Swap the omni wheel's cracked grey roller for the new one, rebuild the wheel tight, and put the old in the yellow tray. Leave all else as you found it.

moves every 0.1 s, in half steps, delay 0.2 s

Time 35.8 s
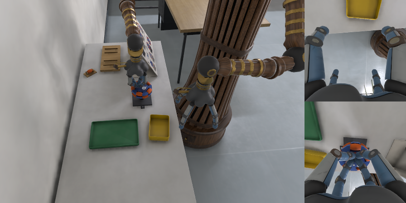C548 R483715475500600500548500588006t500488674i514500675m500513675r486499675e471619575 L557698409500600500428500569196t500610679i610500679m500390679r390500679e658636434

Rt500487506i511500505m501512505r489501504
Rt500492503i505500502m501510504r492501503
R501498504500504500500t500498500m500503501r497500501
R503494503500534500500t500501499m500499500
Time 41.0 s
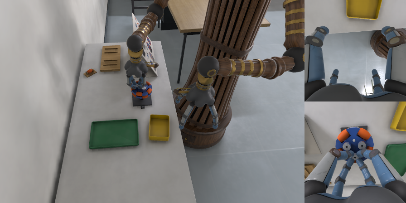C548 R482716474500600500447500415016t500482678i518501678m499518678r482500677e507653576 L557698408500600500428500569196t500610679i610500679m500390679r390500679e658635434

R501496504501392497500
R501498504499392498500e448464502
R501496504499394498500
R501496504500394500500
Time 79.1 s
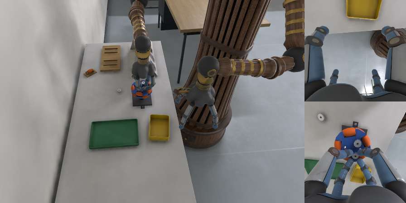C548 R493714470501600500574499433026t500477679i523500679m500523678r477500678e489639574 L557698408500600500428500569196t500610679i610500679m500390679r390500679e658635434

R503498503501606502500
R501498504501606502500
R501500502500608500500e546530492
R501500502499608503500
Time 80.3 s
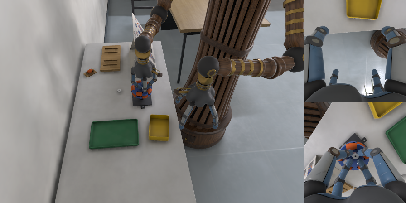C548 R493714470500600500400500496026t500477679i523500679m500523678r477500678e516656571 L557698408500600500428500569196t500610679i610500679m500390679r390500679e658635434

R501502504501600502500e520504490
R501506504501598502500t500502499i499500500
R499506503499584503500t500506499i495500500m500496500r504500500
R501506502498564501500t500505500
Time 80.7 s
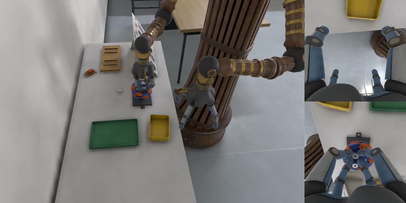C548 R493715470500600500434500575026t500477679i523500679m500523678r477500678e524659569 L557698408500600500428500569196t500610679i610500679m500390679r390500679e658635434

R501502502500538500500i495500500r504500500
R500500504500514500500t500503498i495500497m500496498r504500498
R500500504t500508494i487500492m500488493r511500493
Rt500514491i480501487m500481488r518500488
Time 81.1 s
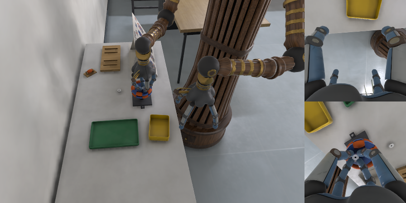C548 R493716470500600500470500595020t500481679i520500680m500520679r480500679e526659568 L557698408500600500428500569196t500610679i610500679m500390679r390500679e658635434

Rt500513493i481501489m500483490r517500490
R501496504500470500500t500509496i487501493m500488494r511500495
R501496502500428500500r511500494e475492503
R501498504500406500500t500510494i484499491m501486492r513500493
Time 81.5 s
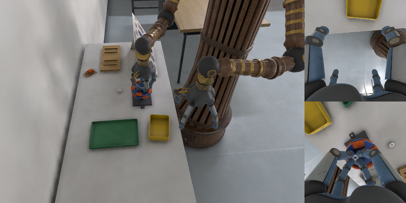C548 R493716470500600500467500594017t500482678i519500678m499518677r482500677e526659568 L557698408500600500428500569196t500610679i610500679m500390679r390500679e658635434

R500498504500402500500t500512493i482499490m501483490r516500491
R500498504500402500500t500513492i480499488m502481489r518501489e468488505
R501498504499400498500
R501496502499398498500i481498489r517501490
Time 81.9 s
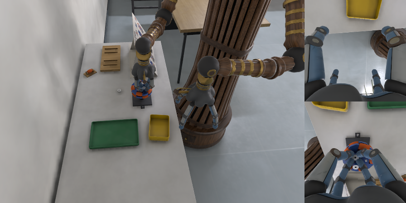C548 R493716470500600500414500550017t500482678i518501678m499518677r482500677e520658570 L557698408500600500428500569196t500610679i610500679m500390679r390500679e658636434

R501496502500396500500e463482503
R499496503500398500500
R499498503499398498500
R501498502499398498500e455478504
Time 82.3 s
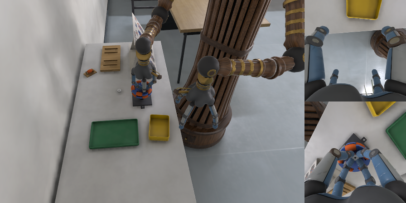C548 R493716470499600500404499473017t500482678i518500678m499518677r482500677e514655572 L557698408500600500428500569196t500610679i610500679m500390679r390500679e658635434

R501496502500396500500
R501496502500394500500
R501498502499392498500e447466500
R501498502501392497500
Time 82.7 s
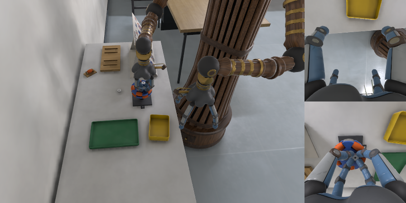C548 R493716470499600500444500417017t500482678i518500678m499518677r482500677e507652574 L557698409500600500428500569196t500610679i610500679m500390679r390500679e658636434

R501496504502392499500
R501496502500392500500e449460495
R501498502499394498500
R501498504499394498500
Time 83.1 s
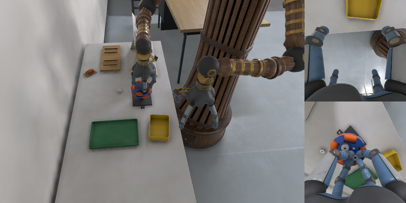C548 R493716470499600500534501406016t500482678i518500678m499518677r482500677e493643574 L557698408500600500428500569196t500610679i610500679m500390679r390500679e658636434

R501498504499394498500e455452489
R501498502500396500500
R501498502500398500500
R501496502499398498500
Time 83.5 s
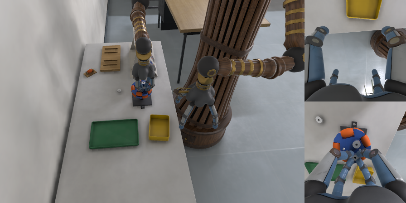C548 R493716470500600500592500461016t500482678i518500678m499518677r482500677e483633573 L557698408500600500428500569196t500610679i610500679m500390679r390500679e658635434

R501498502499398498500i481497489m503483490r517502490
R501498504500398500500e467452480
R501498504500400500500
R501498502500402500500
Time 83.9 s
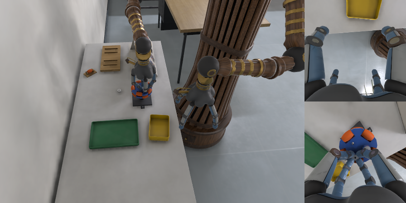C548 R493716470500600500592500539016t500482678i518500678m499518677r482500677e475623571 L557698409500600500428500569196t500610679i610500679m500390679r390500679e658635434

R501498502500412500500t500507496i490499495m501491495r509501495
R501498504500430500500t500499500i499500500m499500500r500499500
R500498504499456498500i501500500m500501500r499500500
R499498503499482498500t500499500i501500500m500502500r498500500
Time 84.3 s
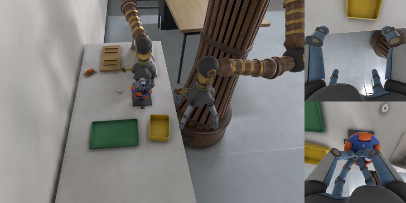C548 R493716470499600500545500589017t500482678i519500678m499518677r482500677e471615568 L557698408500600500428500569196t500610679i610500679m500390679r390500679e658635434

Ri501500499
hold
hold
R501492504500542500500
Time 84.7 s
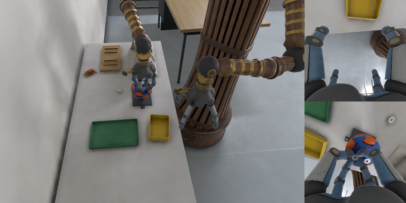C548 R493716470500600500532500595021t500480678i520500678m499520677r479499678e471614567 L557698408500600500428500569196t500610679i610500679m500390679r390500679e658635434

R501486504500586500500t500500499e515526505
R503490503500600500500m500499500
R501496502501602502500r501500500
R501500502501602502500t500498501i502500501m501501501r499500501
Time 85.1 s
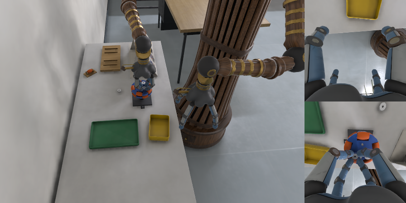C548 R493714470500600500575500566021t500480677i520500678m499520677r479499677e473619570 L557698408500600500428500569196t500610679i610500679m500390679r390500679e658635434

R501500502500602500500m501502501
R501500502500602500500t500498501i502500501m501503501r498500501e532540505
R501500502500602500500
R501498502501602502500
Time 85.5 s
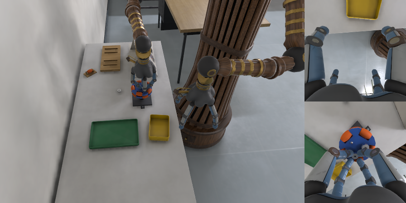C548 R493714470500600500600500493024t500478678i522500678m500522678r478499678e480629573 L557698408500600500428500569196t500610679i610500679m500390679r390500679e658635434

R501498502501602502500i501500500
R503500501501602502500e540538498
R503500503500604500500
R501500502500606500500
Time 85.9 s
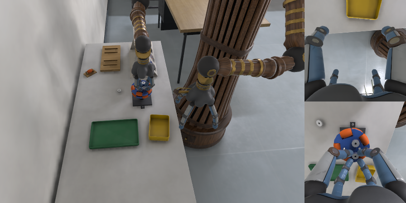C548 R493714470500600500564500423026t500477678i523500678m500523679r478499679e489639574 L557698409500600500428500569196t500610679i610500679m500390679r390500679e658635434

R501500502501608502500e547534493
R501500504501608502500
R501498502499606503500
R503498501501606502500e543526488
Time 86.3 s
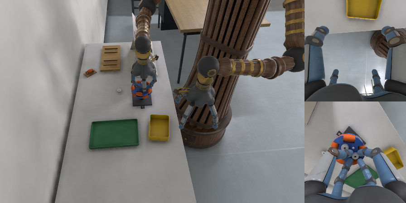C548 R493714470501600500486500401026t500477678i523500678m500523679r478499679e500648574 L557698408500600500428500569196t500610679i610500679m500390679r390500679e658635434

R501498504501608502500
R501500502501606502500e538518488
R501500502501604502500
R501500502499602503500
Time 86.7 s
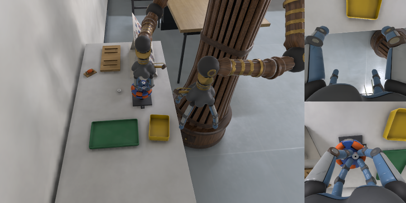C548 R493714470501600501417501444026t500477678i523500678m500523679r478499679e510654572 L557698408500600500428500569196t500610679i610500679m500390679r390500679e658635434

R501498504499602503500e531512491
R501498504498602501500
R501498502498602501500
R501500502501602502500
